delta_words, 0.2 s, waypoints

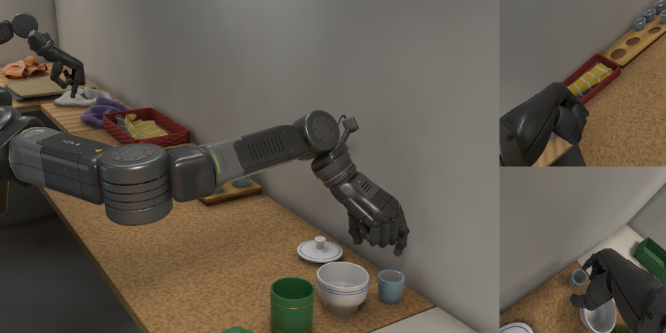R 218 507 971, 12 98 17, 82 0 -57, 38, tips 15 11 124, 15 83 125, 6 44 74, -10 40 66, -21 39 60. L -504 450 1772, 4 99 -10, -94 0 -34, 0, tips 21 -44 81, 17 -48 125, 6 -43 74, -10 -40 66, -22 -39 60. Base. Camera 602, 0 35 94, 100 0 0

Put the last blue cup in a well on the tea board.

R right 19 down 17 near 22 tipaway 0 close 1t500500500i500500500m500500500r500500500l500500500 L right 0 tipaway 0t500500500i500500500m500500500r500500500l500500500 B500500500
